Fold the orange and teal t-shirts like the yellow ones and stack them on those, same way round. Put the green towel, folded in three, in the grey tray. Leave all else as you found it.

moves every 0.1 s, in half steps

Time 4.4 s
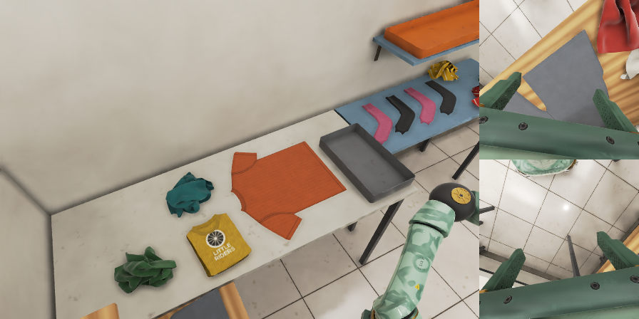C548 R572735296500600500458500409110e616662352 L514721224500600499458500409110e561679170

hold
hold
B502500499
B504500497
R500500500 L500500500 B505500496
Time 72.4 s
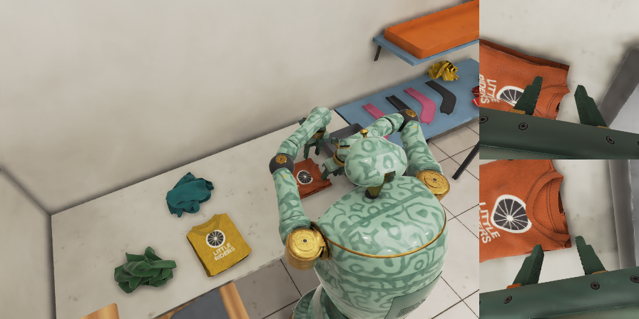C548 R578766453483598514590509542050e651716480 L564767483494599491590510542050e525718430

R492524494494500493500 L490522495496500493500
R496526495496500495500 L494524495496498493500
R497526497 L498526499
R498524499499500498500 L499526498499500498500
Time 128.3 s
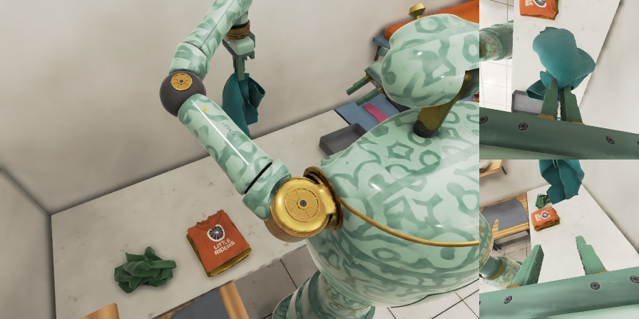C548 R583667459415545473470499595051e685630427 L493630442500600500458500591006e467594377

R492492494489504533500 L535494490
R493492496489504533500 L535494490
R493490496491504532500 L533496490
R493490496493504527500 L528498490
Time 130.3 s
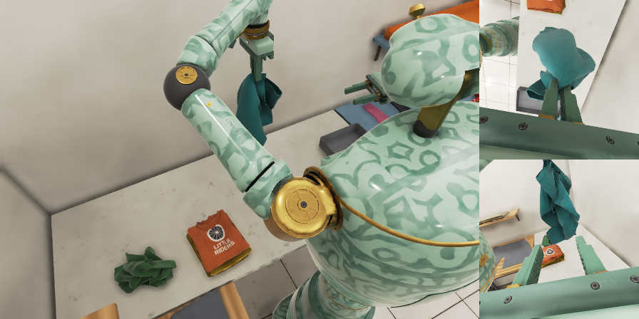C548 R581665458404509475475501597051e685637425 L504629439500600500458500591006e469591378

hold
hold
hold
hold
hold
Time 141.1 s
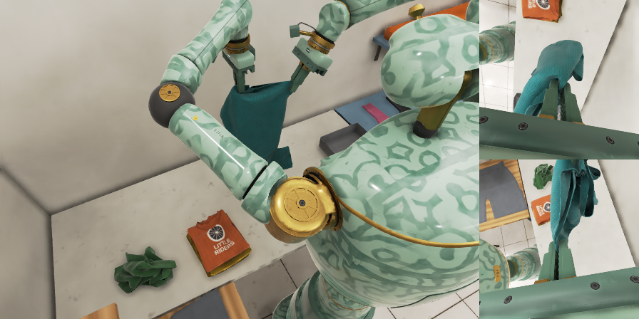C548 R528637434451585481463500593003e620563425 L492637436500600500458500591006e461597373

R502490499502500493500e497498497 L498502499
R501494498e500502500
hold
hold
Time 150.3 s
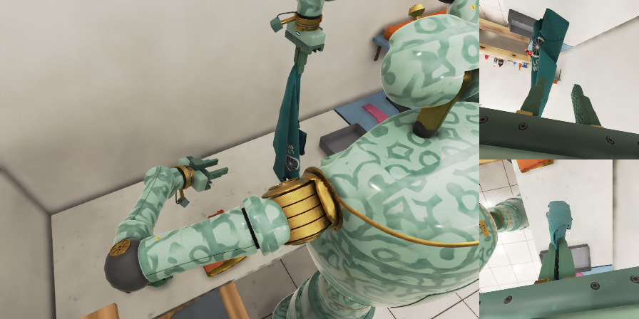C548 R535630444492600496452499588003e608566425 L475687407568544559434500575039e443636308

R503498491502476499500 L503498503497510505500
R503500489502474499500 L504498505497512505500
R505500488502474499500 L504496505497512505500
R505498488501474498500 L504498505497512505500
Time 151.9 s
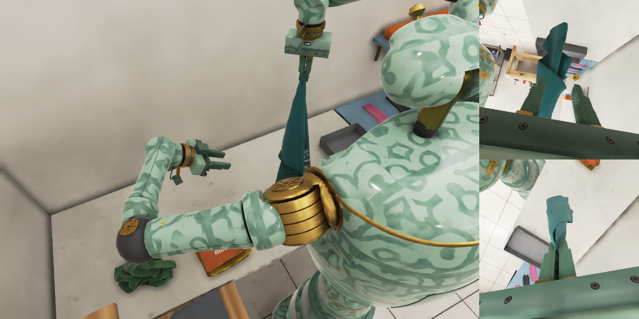C548 R537630434499600498404500527003e609565424 L479685411576557531463499593039e442641323

R504498486502474499500 L507496504497512505500
R504498486502474499500 L509496503497512505500
R504498486502474499500 L509496502497512505500
R504500486502474499500 L507496502499512504500
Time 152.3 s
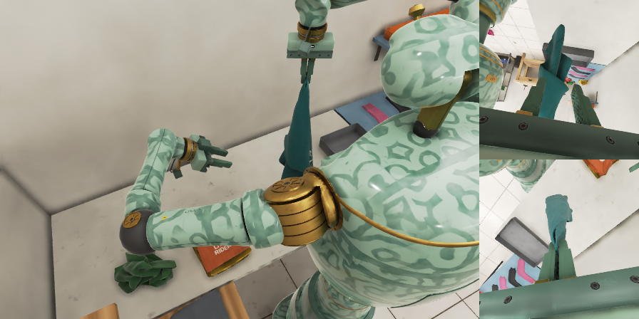C548 R538629431500600500400500508003e610564424 L480685411576561523472500596039e442642328

R504500486500472500500 L509496503499512504500
R504498486500472500500 L509498503499512502500
R506498486500474500500 L509498503501512502500
R504498486500474500500 L511496503501512502500
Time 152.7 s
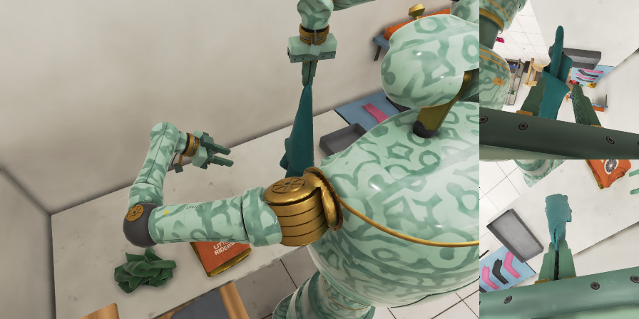C548 R539629428500600500401500488003e611564425 L482684412577562515481499598039e443643332

R504500486500474500500e501496498 L511496503501512502500
R506500486500472500500 L511496503501514502500
R506498484500472500500 L511496501499514502500
R504498486500474500500 L513496502499512502500
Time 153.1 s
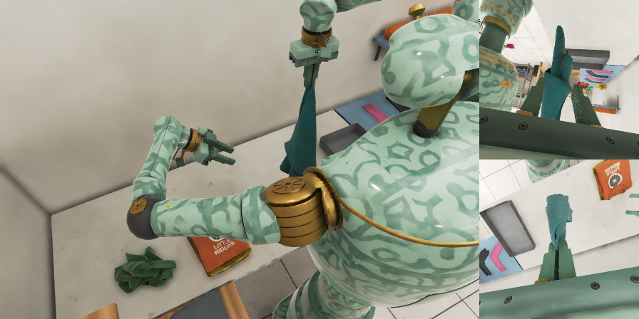C548 R540629425500600500405500468003e612564424 L484684413577563508491499600039e444643337

R504500486499474498500 L513496502501512502500
R504500486499474498500 L513496502501512502500
R504500484500472500500 L513496502501514502500
R506498484500472500500 L515496502501514502500
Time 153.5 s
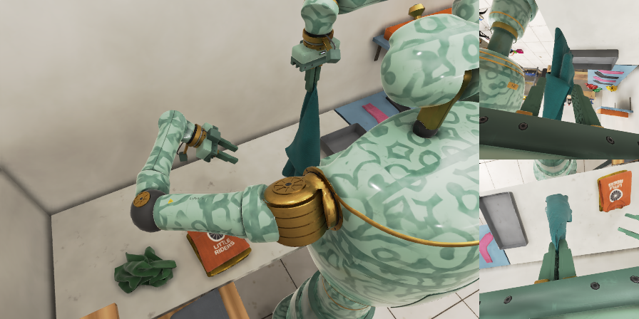C548 R540630422501600500414501450003e612564425 L487683414576564501500499600039e444643341

R506498486500474500500 L517496501501512502500
R506498486500474500500 L515496502499512502500
R506500484500474500500 L515496502498512501500
R504500484500474500500 L515496502501512502500
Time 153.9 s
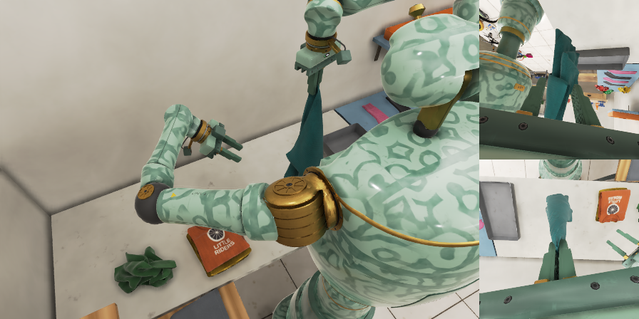C548 R542630419501600500425501434003e613564425 L490682414575565493509500600039e446643346

R504498486498472501500 L517496501501514502500
R506498486498472501500e503496497 L517496501501514502500
R506498486500474500500e503496495 L518496503501512502500
R506498484500474500500 L517496501501512502500
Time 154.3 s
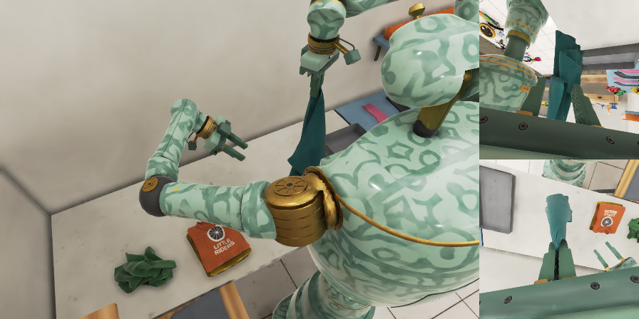C548 R543629416500600500440500420003e614564425 L494682415574566486519499598039e447643350

R504500484500474500500 L517496501501512502500
R504500486500478500500 L515496502500510500500
R503500491500484500500 L511496501498508501500
R502498493500490500500 L508498500
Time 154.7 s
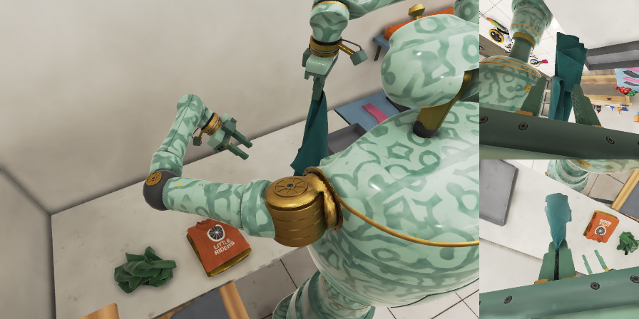C548 R543630414500600500454500411003e614564426 L496681415572567480526500596039e449643354

R503498495500492500500 L506498498501504502500
hold
hold
hold
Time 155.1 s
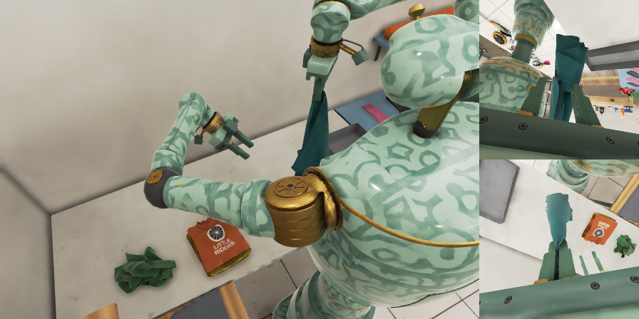C548 R543629413500600500457500410003e614564426 L497681415571567479528500596039e449642355

hold
L500500500
hold
hold
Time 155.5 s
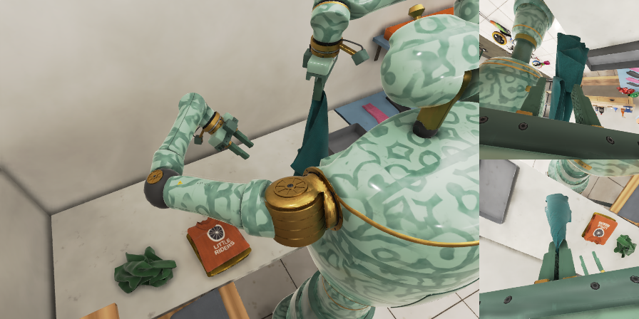C548 R543629413500600500457500410003e614564426 L497681415571567479528500596039e449643355

hold
hold
hold
hold
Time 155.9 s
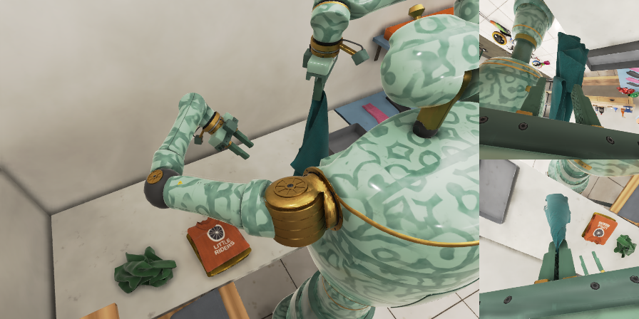C548 R543629413500600500457500410003e614564426 L497681415571567479528500596039e449643355

hold
hold
hold
hold
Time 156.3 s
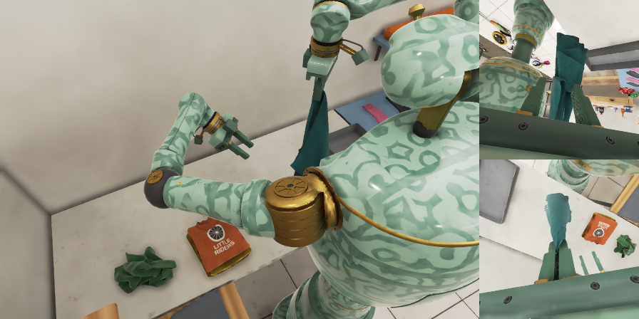C548 R543629413500600500457500410003e614564426 L497681415571567479528500596039e449643355

hold
hold
hold
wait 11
L504498501
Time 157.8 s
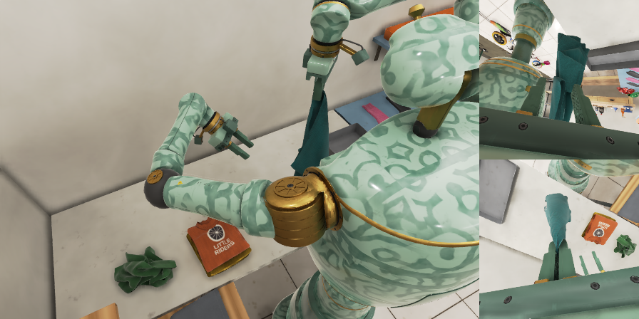C548 R543629413500600500457500410003e614564426 L497681415571567479528500596039e449643355

L509498502499502498500
L515498502499504498500
L521500502500504500500
L530500504500506500500
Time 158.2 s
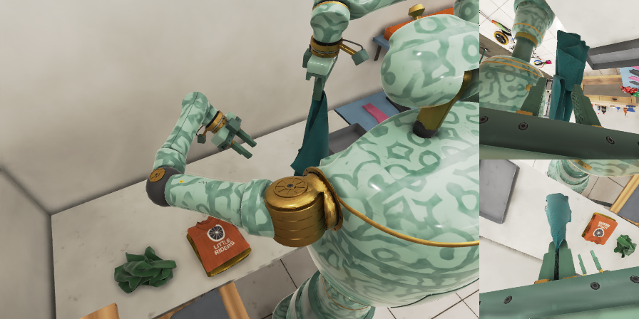C548 R543629413500600500457500410003e614564426 L500681416571567478530500595039e450643357

L536500502499508498497
L536498502499508498500
L536498502499508498500
L535498500499508498500
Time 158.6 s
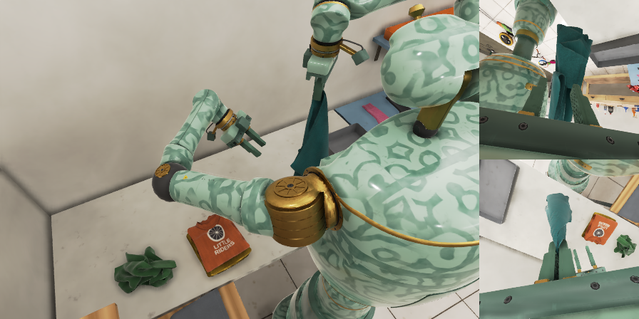C548 R543629413500600500457500410003e614564426 L508681416570566473536500593036e452644361

L535500498499510498500
L535500498499510498500
L532498497499508498497
L530498495500508500497
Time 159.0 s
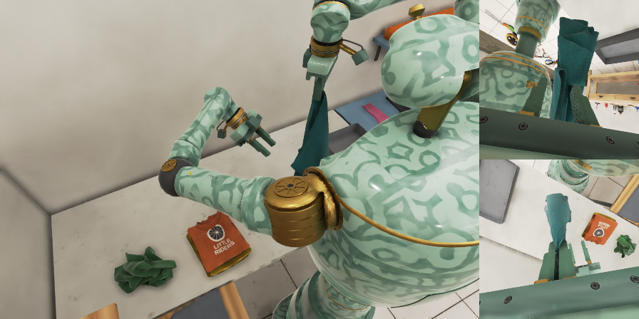C548 R544629413500600500457500410003e614564426 L515681416569565468542500591034e455645365

L527500494500508500500
L527500494499508498500
L527502492499506498500
L526506490
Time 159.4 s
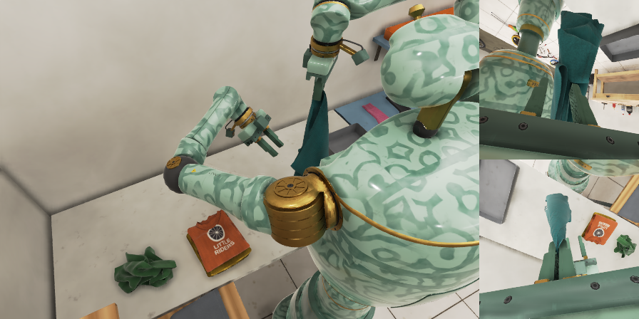C548 R544629413500600500457500410003e614564426 L521681415568564464547500588033e457646368

L524512489
L522518489
L521522487
L517522489
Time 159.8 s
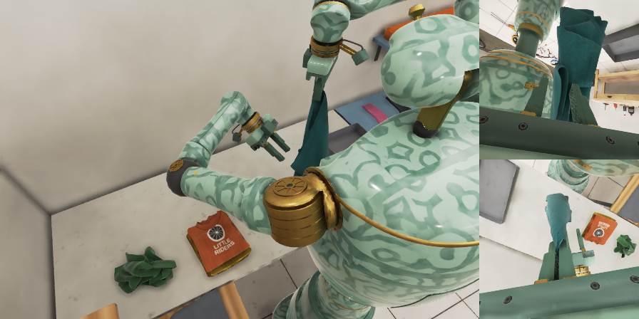C548 R543629413500600500457500410003e614564426 L526685412568564464547500588033e458649367

L514518490
L510512493
L505506496
L501502498
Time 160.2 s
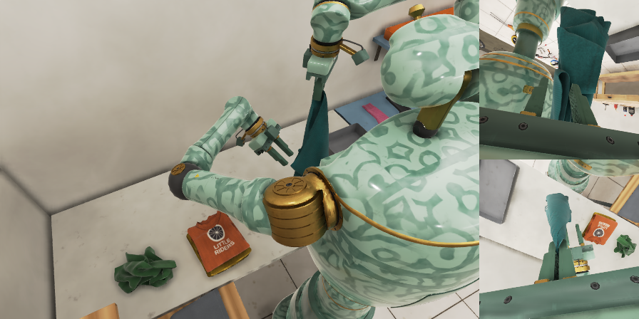C548 R544629413500600500457500410003e614564426 L528688411568564464547500588033e459652366

hold
hold
L504504499
L506508498
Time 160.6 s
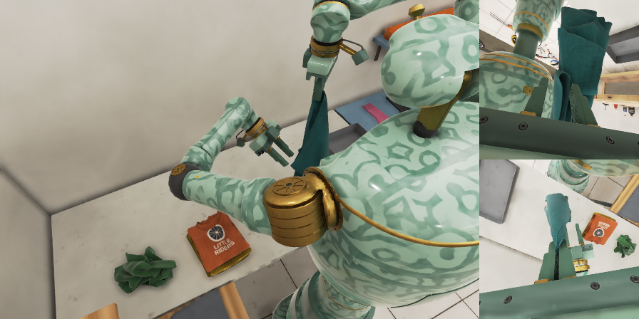C548 R543629413500600500457500410003e614564426 L528689411568564464547500588033e459652366

L510514497
L513516496
L517518495
L517518493
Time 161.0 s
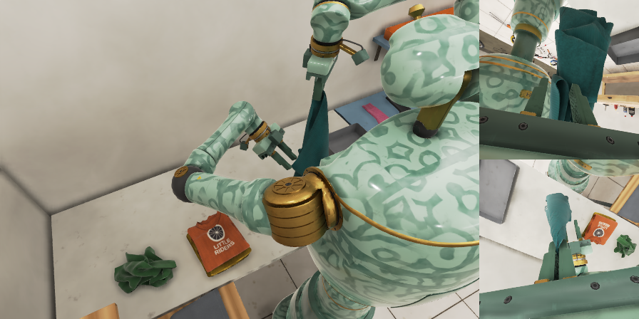C548 R543629413500600500457500410003e614564426 L531692410568564464547500588033e460654366

L516518491
L516516491
L514512492
L508508493
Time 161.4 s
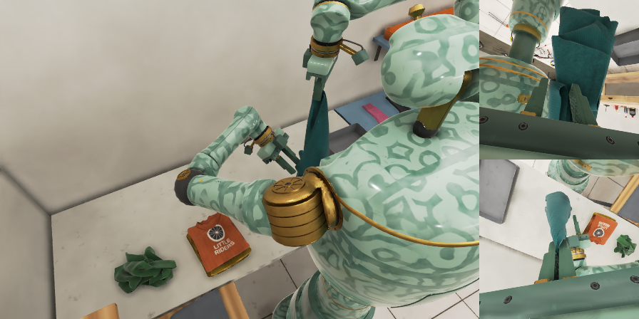C548 R544629413500600500457500410003e614564426 L534695408568564464547500588033e461657366

L503504497
hold
hold
hold
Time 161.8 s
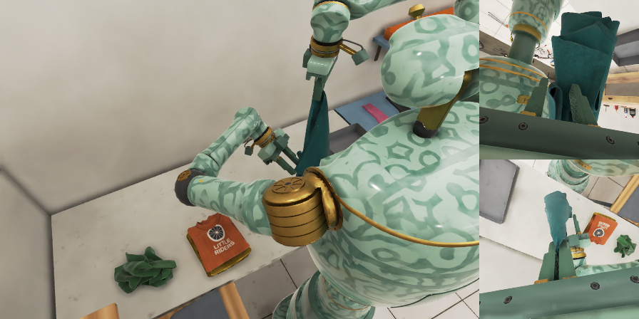C548 R543629413500600500457500410003e614564426 L534696408568564464547500588033e461657365

hold
hold
hold
hold
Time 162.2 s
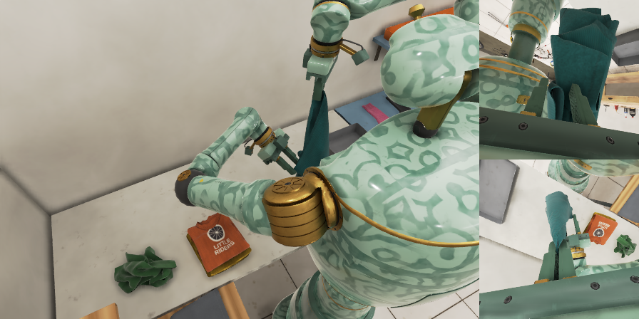C548 R543629413500600500457500410003e614564426 L534696408568564464547500588033e461657366

L502500499500500500466
hold
hold
L499498498
